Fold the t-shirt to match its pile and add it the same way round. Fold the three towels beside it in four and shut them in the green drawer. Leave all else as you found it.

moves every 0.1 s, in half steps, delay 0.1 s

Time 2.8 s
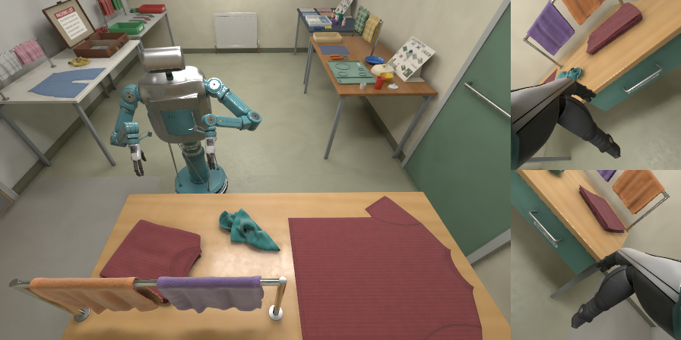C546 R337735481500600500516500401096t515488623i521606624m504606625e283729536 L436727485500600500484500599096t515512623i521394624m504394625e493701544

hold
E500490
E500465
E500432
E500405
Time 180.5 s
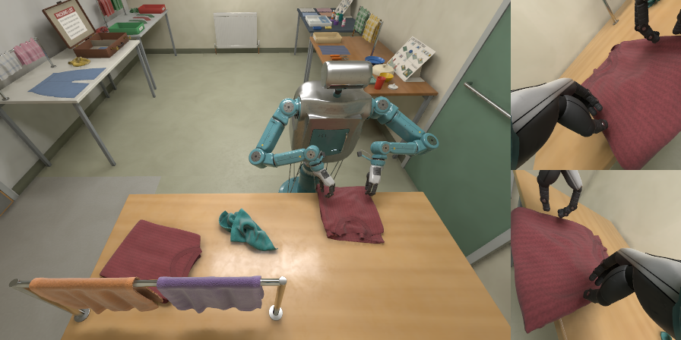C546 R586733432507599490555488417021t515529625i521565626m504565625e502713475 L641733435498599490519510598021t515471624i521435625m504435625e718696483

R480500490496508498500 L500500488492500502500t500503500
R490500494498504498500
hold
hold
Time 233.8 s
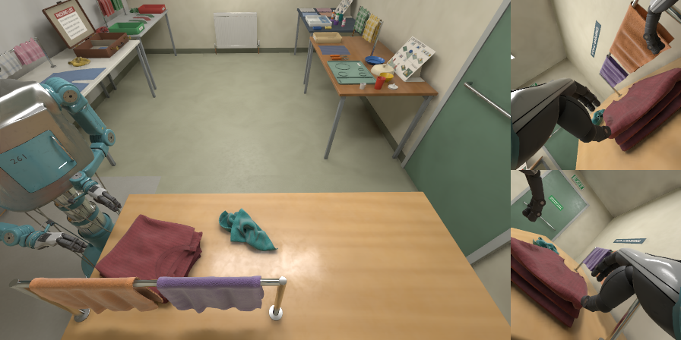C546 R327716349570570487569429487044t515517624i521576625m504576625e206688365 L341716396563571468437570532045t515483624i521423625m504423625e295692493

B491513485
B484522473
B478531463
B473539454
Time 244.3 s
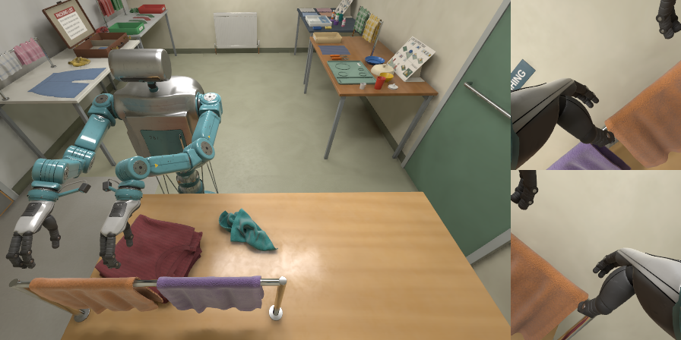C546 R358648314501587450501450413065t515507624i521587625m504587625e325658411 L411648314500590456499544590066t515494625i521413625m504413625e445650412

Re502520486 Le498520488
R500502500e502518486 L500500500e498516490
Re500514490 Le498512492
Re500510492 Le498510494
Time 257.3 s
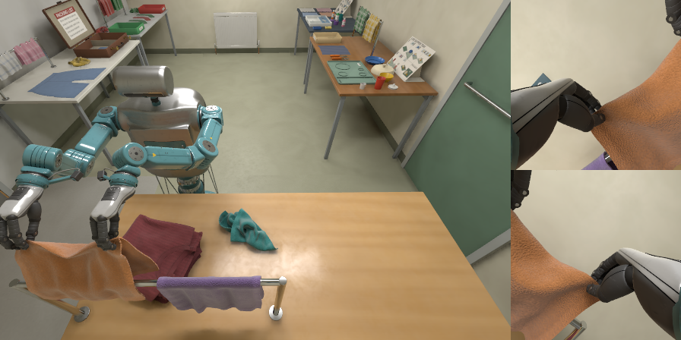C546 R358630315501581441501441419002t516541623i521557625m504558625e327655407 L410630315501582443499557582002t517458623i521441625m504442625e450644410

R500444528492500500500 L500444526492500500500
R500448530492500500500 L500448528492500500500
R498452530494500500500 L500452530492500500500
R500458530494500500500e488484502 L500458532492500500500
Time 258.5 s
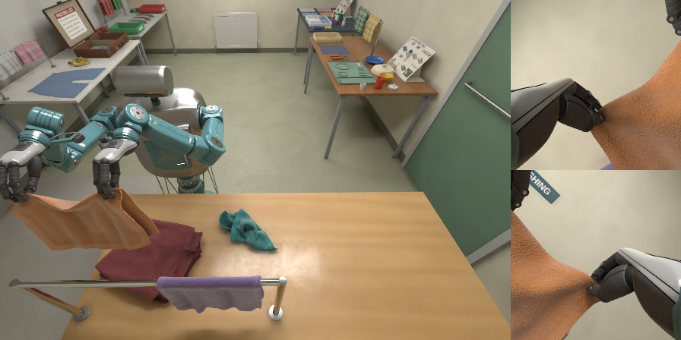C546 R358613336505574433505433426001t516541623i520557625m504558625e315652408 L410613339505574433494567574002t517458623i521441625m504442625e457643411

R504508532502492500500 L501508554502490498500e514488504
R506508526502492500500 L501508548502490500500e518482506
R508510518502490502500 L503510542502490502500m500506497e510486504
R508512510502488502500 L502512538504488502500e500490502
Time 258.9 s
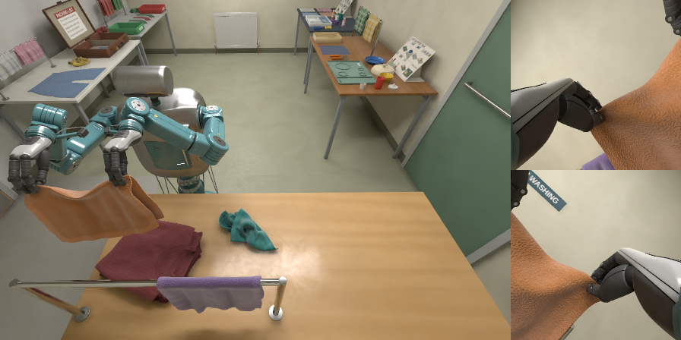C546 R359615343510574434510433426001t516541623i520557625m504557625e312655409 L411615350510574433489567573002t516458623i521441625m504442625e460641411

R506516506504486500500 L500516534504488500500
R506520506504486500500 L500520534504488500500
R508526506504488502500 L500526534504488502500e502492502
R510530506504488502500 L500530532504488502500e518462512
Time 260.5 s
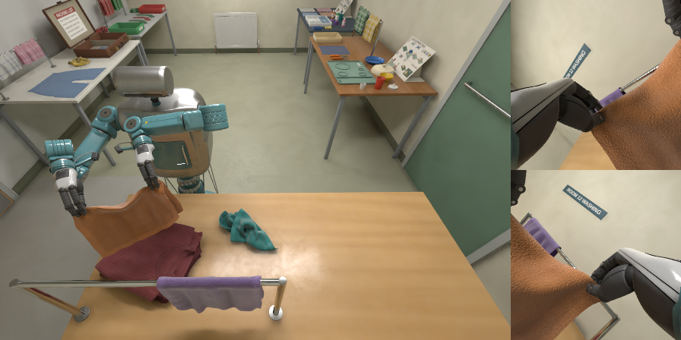C546 R368650347529582450540442429001t516541623i520557625m504557624e305681415 L414650373529581449460558571002t516458623i521441625m504442625e461615423

R504518500 L500516504e492490504
L500506500
hold
hold
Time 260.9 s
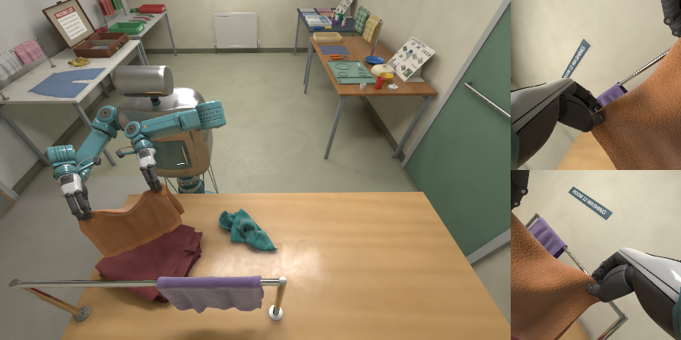C546 R369653347529582451542443430001t516541623i520557625m504557624e305682416 L414653374530582450458558570002t516458623i521441625m504442625e460613423

hold
hold
hold
hold
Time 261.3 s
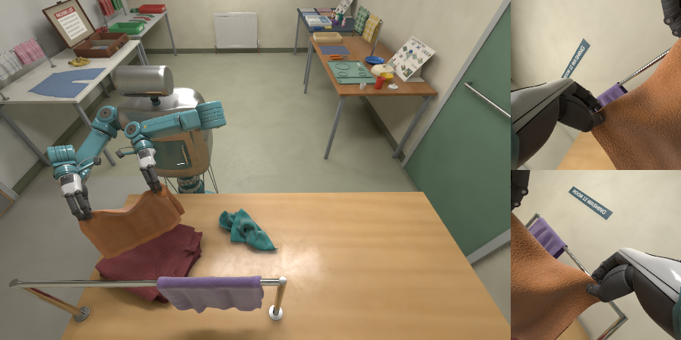C546 R369653347529582451542443430001t516541623i520557625m504557624e305682416 L414653374530582450458558570002t516458623i521441625m504442625e460613423

hold
hold
hold
hold
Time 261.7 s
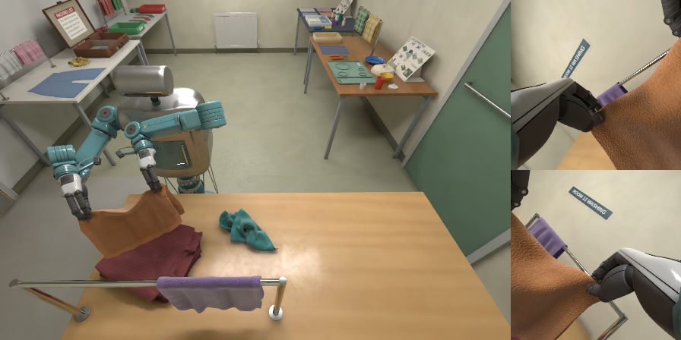C546 R369653347529582451542443430001t516541623i520557625m504557624e305682416 L414653374530582450458558570002t516458623i521441625m504442625e460613423

hold
hold
hold
hold
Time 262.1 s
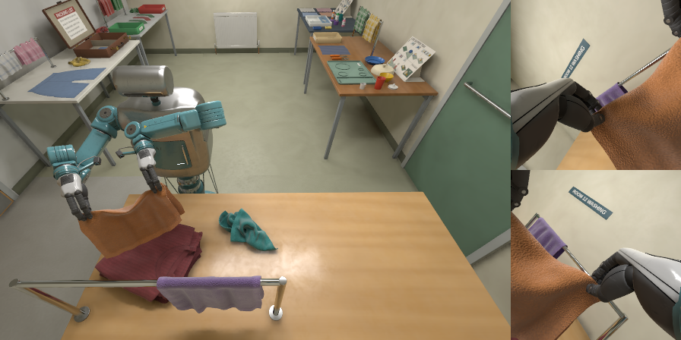C546 R369653347529582451542443430001t516541623i520557625m504557624e305682416 L414653374530582450458558570002t516458623i521441625m504442625e460613423

hold
hold
hold
hold
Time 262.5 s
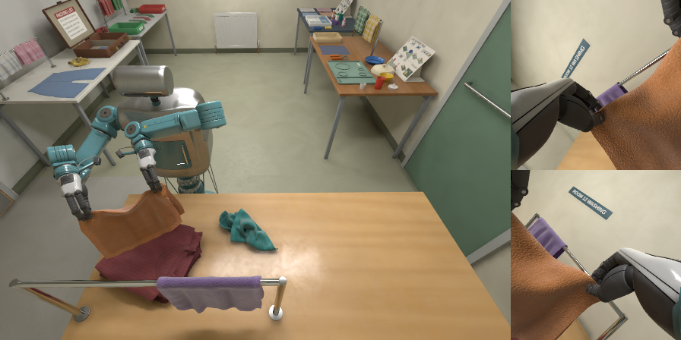C546 R369653347529582451542443430001t516541623i520557625m504557624e305682416 L414653374530582450458558570002t516458623i521441625m504442625e460613423

hold
hold
hold
hold
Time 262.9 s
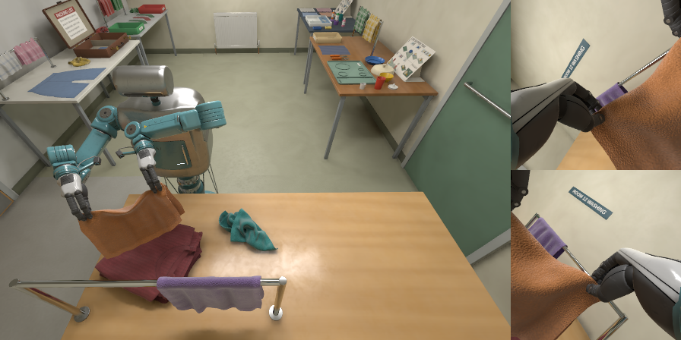C546 R369653347529582451542443430001t516541623i520557625m504557624e305682416 L414653374530582450458558570002t516458623i521441625m504442625e460613423

hold
hold
hold
hold
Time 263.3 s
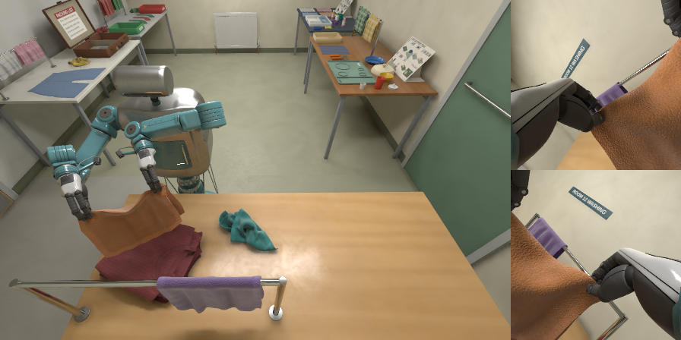C546 R369653347529582451542443430001t516541623i520557625m504557624e305682416 L414653374530582450458558570002t516458623i521441625m504442625e460613423

hold
hold
hold
hold
hold
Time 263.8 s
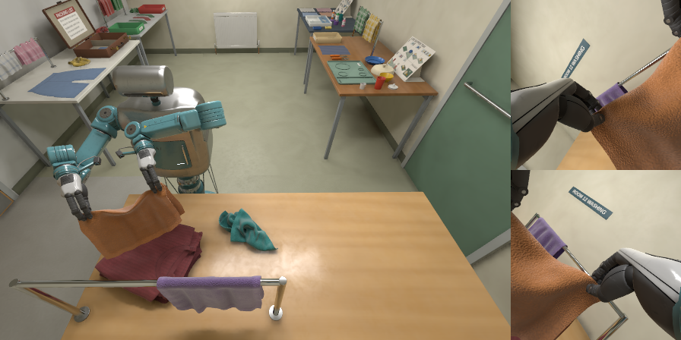C546 R369653347529582451542443430001t516541623i520557625m504557624e305682416 L414653374530582450458558570002t516458623i521441625m504442625e460613423

hold
hold
hold
hold
hold
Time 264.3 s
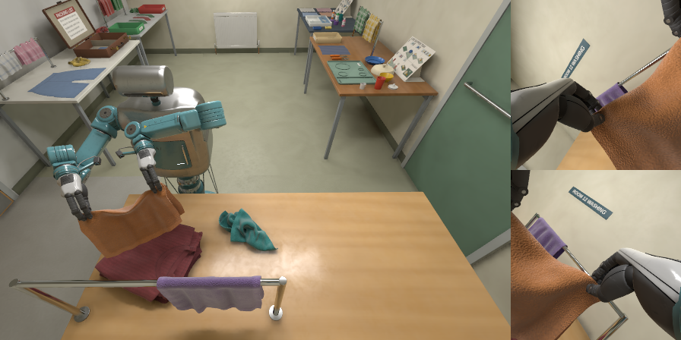C546 R369653347529582451542443430001t516541623i520557625m504557624e305682416 L414653374530582450458558570002t516458623i521441625m504442625e460613423

hold
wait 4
B500503503
B500512513
B500524527
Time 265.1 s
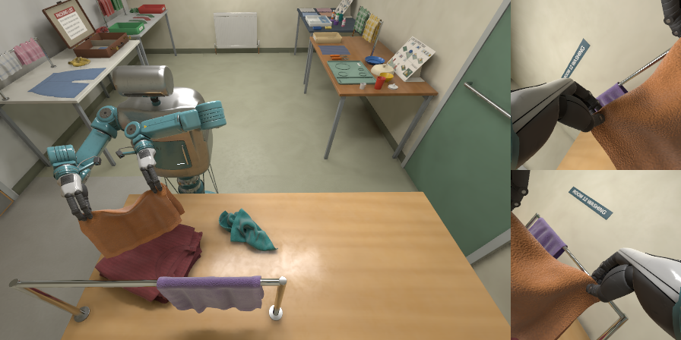C546 R370653347530582451542443430001t516541623i520557625m504557624e306682415 L414653374530582450458558570002t516458623i521441625m504442625e460613423

B499537540
B499547550
B498555559
L502500502 B497559564
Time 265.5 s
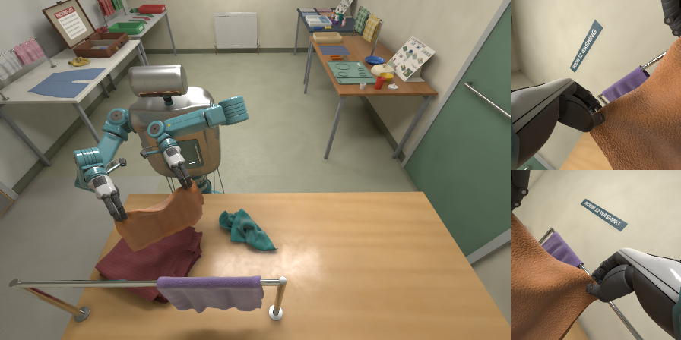C546 R403653347535582455550443435001t517541623i520557625m504557624e331682407 L444653379535582454450558565002t515458623i521441625m504442625e484614433

B497561566
B497560566
B498557562
B498551555
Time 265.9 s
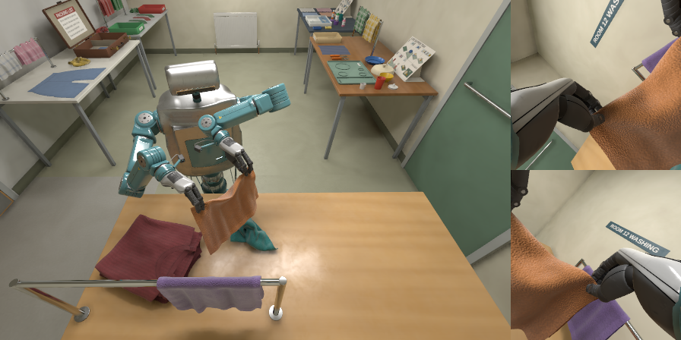C546 R468653358544582464564443448001t517541623i520557625m504556624e390682401 L501654398545582463437558552002t515458623i521442625m504442625e531614464

B498542545
B499530534
B500518521
B501507509
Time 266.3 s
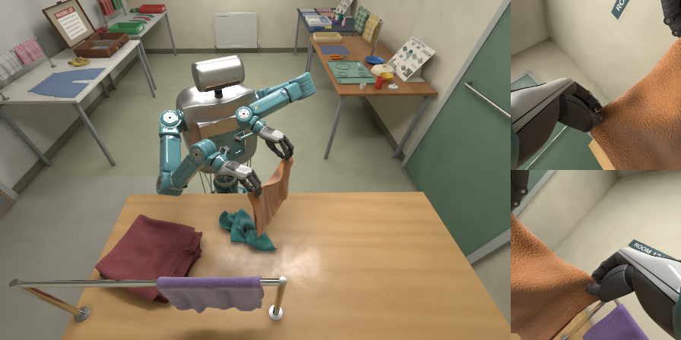C546 R503653371548582470570443457001t517541623i520557625m504556624e416682402 L531653416549582469431558543002t515458623i521442625m504442625e549614481

B505503508
B512506518
B521513532
R509502501500500500500 B528520545
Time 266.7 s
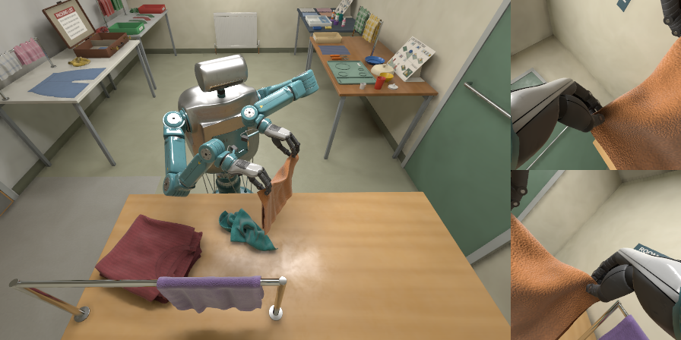C546 R509653372550582471571442459001t517541623i520557625m504556624e421682400 L535653417550581471430558541002t515458623i521442625m504442625e553613482

B534524555
B539527563
B542530568
B544532572
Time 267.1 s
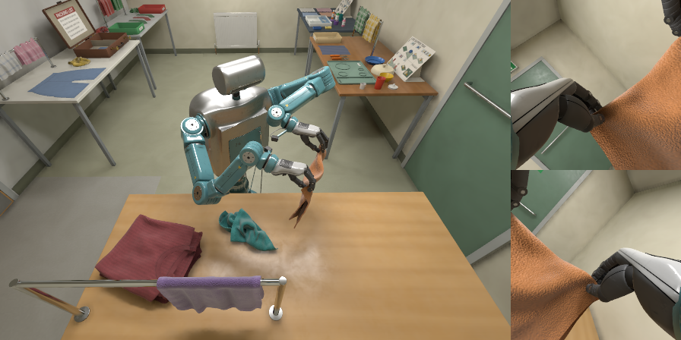C546 R555653377555582481577442473001t517541623i520557625m504556624e469682388 L572653427555582481423558527002t515458623i521442625m504442625e580614496

B545532573
Rt500515494 B544531572
B541529568
B537527562
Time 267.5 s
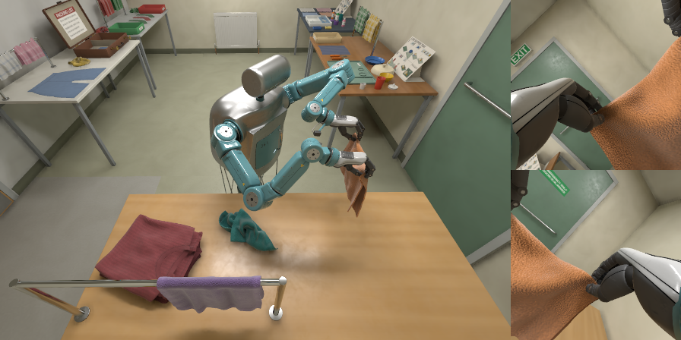C546 R607653395557582494581443491001t517541623i520557625m504556624e519682386 L612654447557582494419558509002t514458623i521442625m504442625e603614516

B532523553
B526518543
B520513532
B512508520
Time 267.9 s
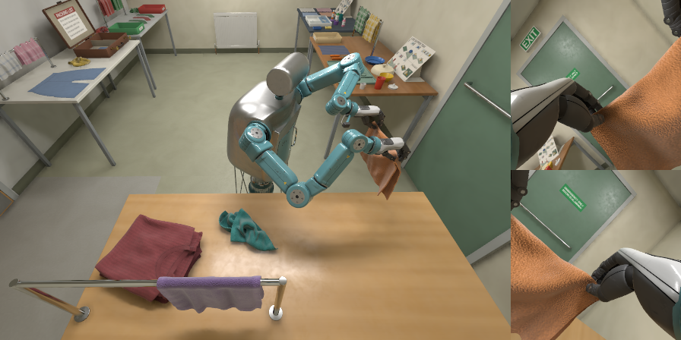C546 R639653415557582503582443504000t517541623i520557625m504556624e550682391 L636654467558582503418558496002t514458623i521442625m504442625e615614532

hold
hold
hold
hold
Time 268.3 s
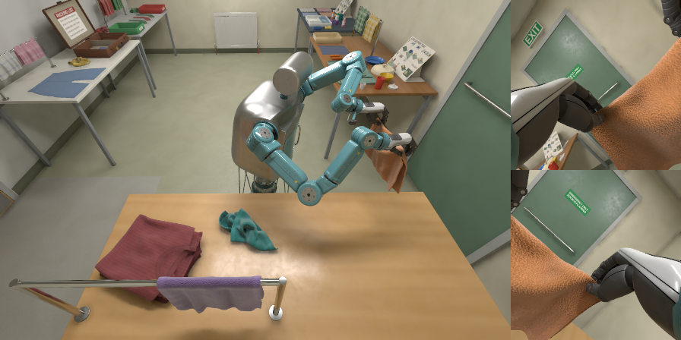C546 R642653418557582504582442506000t517541623i520557625m504556624e553682391 L639653470558582504419558495002t514458623i521442625m504442625e616613533

hold
hold
hold
hold
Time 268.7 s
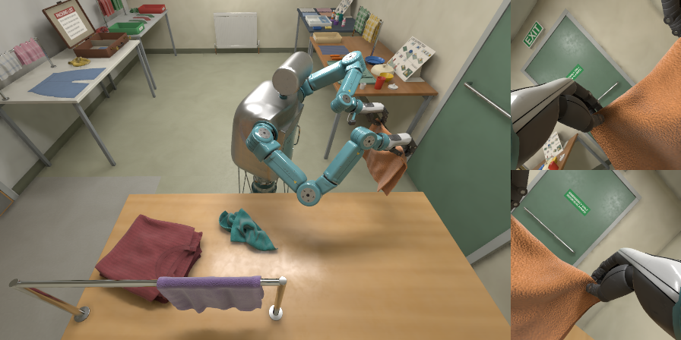C546 R643653418557582504582443506000t517541623i520557625m504556624e553682391 L639654470558582504419558494002t514458623i521442625m504442625e616614533

hold
hold
hold
hold
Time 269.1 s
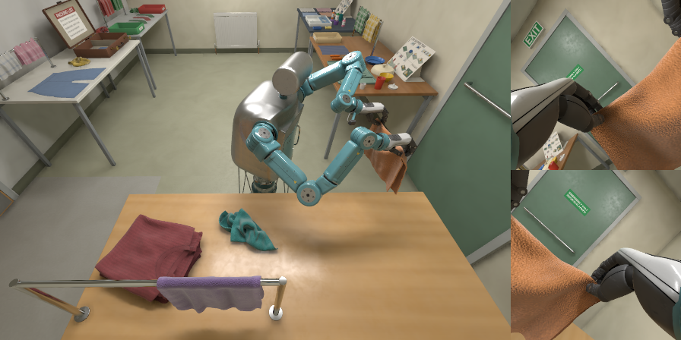C546 R643653418557582504582442506000t517541623i520557625m504556624e553682391 L639653470558582504419558494002t514458623i521442625m504442625e616614533

hold
hold
hold
hold
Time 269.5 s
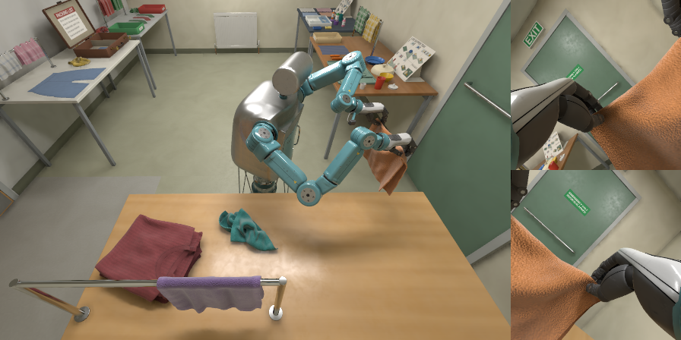C546 R643653418557582504582442506000t517541623i520557625m504556624e553682391 L639654470558582504419558494002t514458623i521442625m504442625e616614533

hold
hold
hold
hold
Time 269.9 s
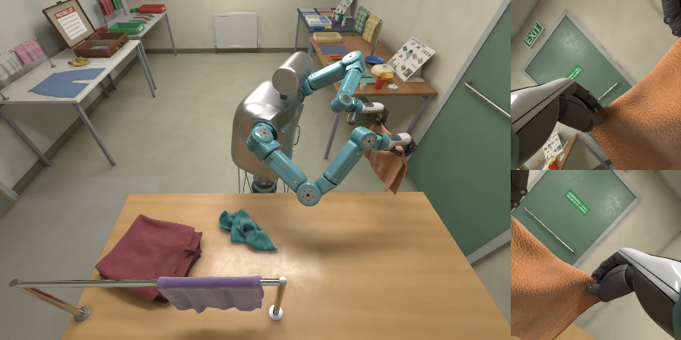C546 R643653418557582504582442506000t517541623i520557625m504556624e553682391 L639653470558582504419558494002t514458623i521442625m504442625e616614533

hold
hold
hold
hold
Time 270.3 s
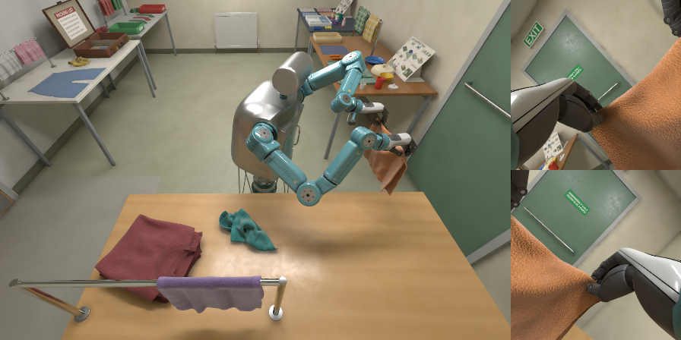C546 R643653418557582504582442506000t517541623i520557625m504556624e553682391 L639653470558582504419558494002t514458623i521442625m504442625e616614533

hold
hold
hold
hold
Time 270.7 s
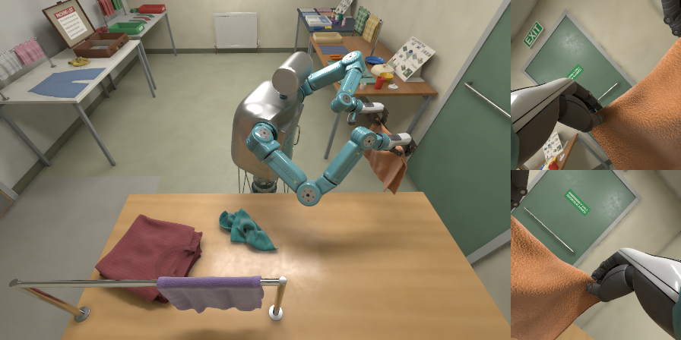C546 R643653418557582504582442506000t517541623i520557625m504556624e553682391 L639653470558582504419558494002t514458623i521442625m504442625e616614533

hold
hold
hold
hold
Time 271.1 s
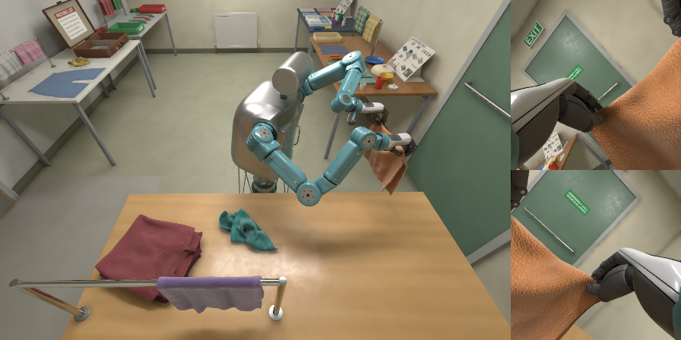C546 R643653418557582504582442506000t517541623i520557625m504556624e553682391 L639653470558582504419558494002t514458623i521442625m504442625e616614533

hold
hold
hold
hold
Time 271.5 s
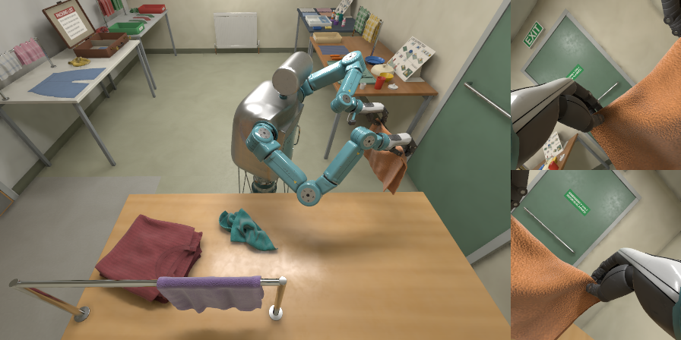C546 R643653418557582504582442506000t517541623i520557625m504556624e553682391 L639653470558582504419558494002t514458623i521442625m504442625e616614533

hold
hold
hold
hold
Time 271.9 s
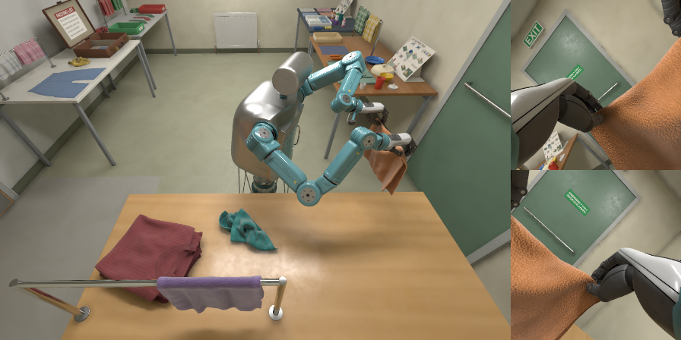C546 R643653418557582504582442506000t517541623i520557625m504556624e553682391 L639653470558582504419558494002t514458623i521442625m504442625e616614533

hold
hold
hold
hold
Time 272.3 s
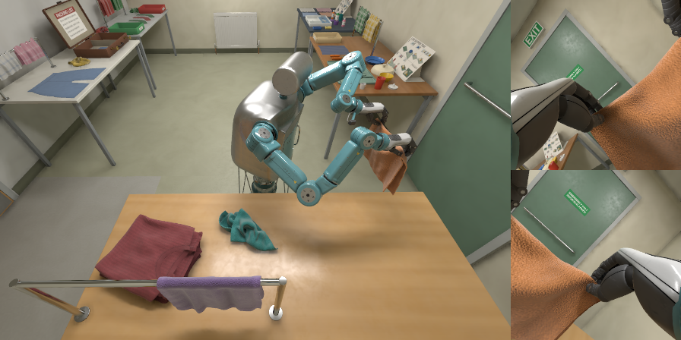C546 R643653418557582504582442506000t517541623i520557625m504556624e553682391 L639653470558582504419558494002t514458623i521442625m504442625e616614533

hold
hold
hold
hold
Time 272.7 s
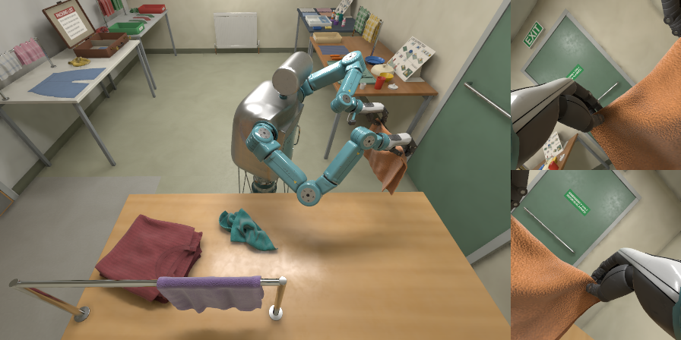C546 R643653418557582504582442506000t517541623i520557625m504556624e553682391 L639653470558582504419558494002t514458623i521442625m504442625e616614533

hold
hold
hold
hold
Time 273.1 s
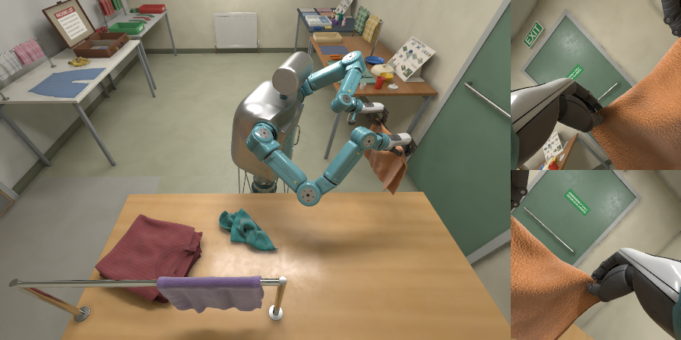C546 R643653418557582504582442506000t517541623i520557625m504556624e553682391 L639653470558582504419558494002t514458623i521442625m504442625e616614533

hold
hold
hold
hold
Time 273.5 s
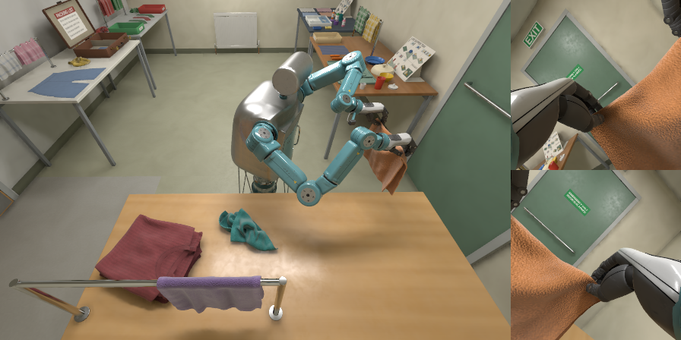C546 R643653418557582504582442506000t517541623i520557625m504556624e553682391 L639653470558582504419558494002t514458623i521442625m504442625e616614533

hold
hold
hold
hold
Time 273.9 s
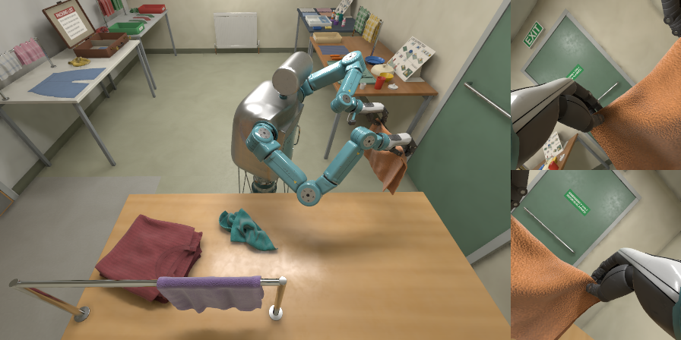C546 R643653418557582504582442506000t517541623i520557625m504556624e553682391 L639653470558582504419558494002t514458623i521442625m504442625e616614533

hold
hold
R504506494 L505506496
R510514488 L511512490500502500500e497498495
R515520481 L516520483500504500500e498500492
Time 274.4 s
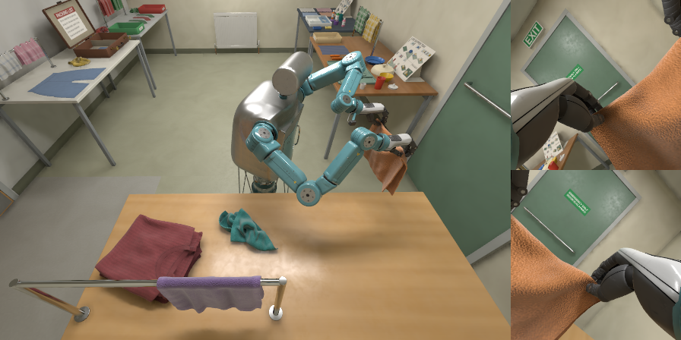C546 R643654417557582504582443506000t517541623i520557625m504556624e553682391 L640654469558582504419558495002t514458623i521442625m504442625e616614533

R517524476500502500500 L519524480500506500500
R518528473 L523530478500506500500
R522532472499502498500 L524532477500506500500
R524534471499502498500 L525532474499506498500
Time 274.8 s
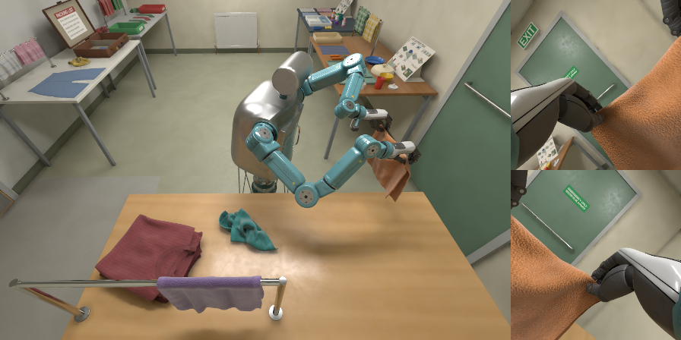C546 R647660412557582504582442505000t517541623i520557625m504556624e551684391 L644660465558582502418558498002t514458623i521442625m504442625e617616531

R524532471 L525532474499506498500
R522532472500502500500 L525532474500506500500
R522532472 L525532474500506500500
R523532469499502498500 L525532474499506498500
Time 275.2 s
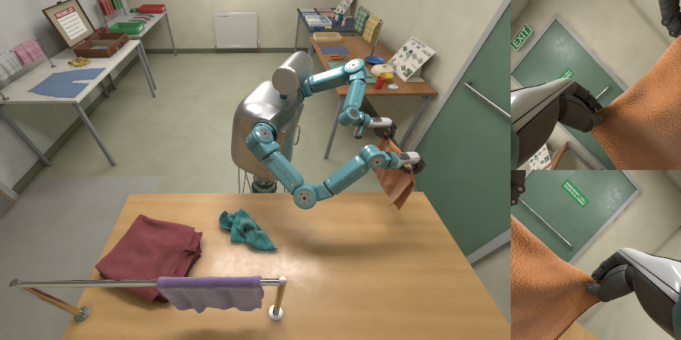C546 R653668404558582503581442504000t517541623i520557625m504556624e550687391 L650668458558581499419558502002t514458623i521442625m504442625e619622527

R523532469499502498500 L525532474499506498500e502514486
R522532472 L526532476500506500500e503516488
R522532472502502499500 L526530476500506500500e505522488
R524534471 L525532474500508500500e505522487
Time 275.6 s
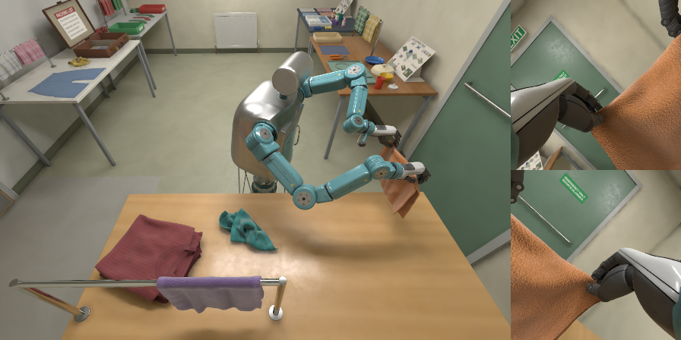C546 R657674399558581502581442503000t517541623i520557625m504556624e549688392 L655674453558581497419558505002t515458623i521442625m504442625e620625524

R524532471500502500500 L525530474
R520528472499502498500 L523528478499506498500
R517526476499502498500 L519526480499506498500
R515522481 L516522483498504501500
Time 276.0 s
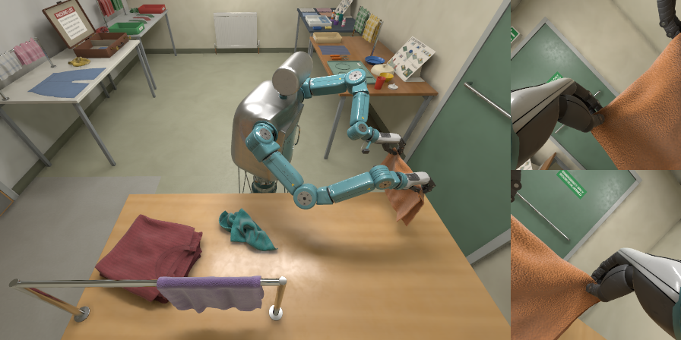C546 R662680392559581502581441502000t517541623i520557625m504556624e550689393 L661680448559581494420559509002t515458623i521442625m504442625e621630521

R511516486 L512516488498504501500
L506508495
hold
hold
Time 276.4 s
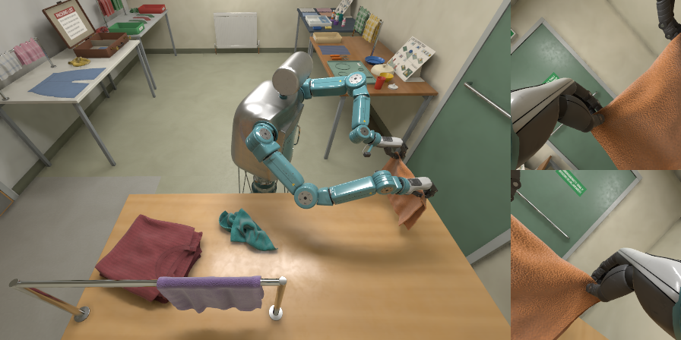C546 R664683390559581501581441501000t517541623i520557625m504556624e551688393 L663683446558581492420559510002t515458623i521442625m504442625e621633520

R500500500
hold
hold
hold
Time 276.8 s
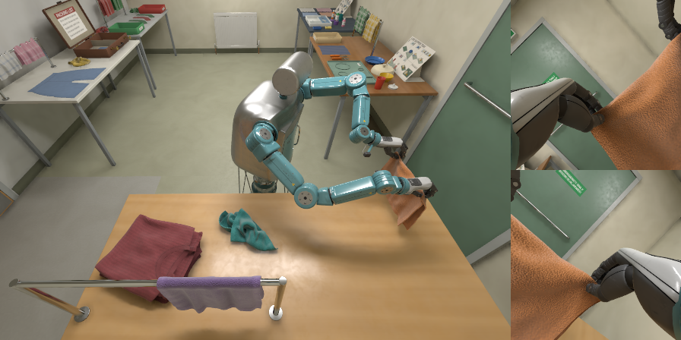C546 R664683390559581501581441501000t517541623i520557625m504556624e551688393 L663683446558581492420559510002t515458623i521442625m504442625e621633520

hold
hold
hold
R500502500
R498508496 L498506496
